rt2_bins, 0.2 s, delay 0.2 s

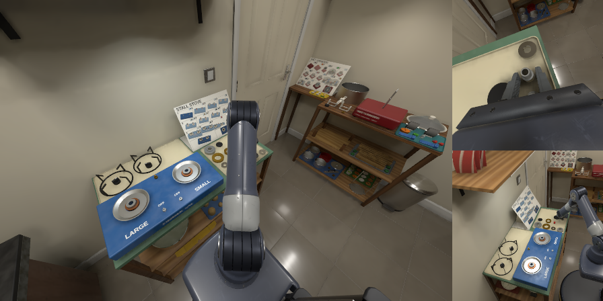R 399 -472 24, -3 -71 -70, -100 4 0, 34. Base. Camera 3 100 729, 54 -46 -71, -64 -76 0

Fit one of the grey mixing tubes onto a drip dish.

0 128 128 127 128 128 128 229 128 128 128
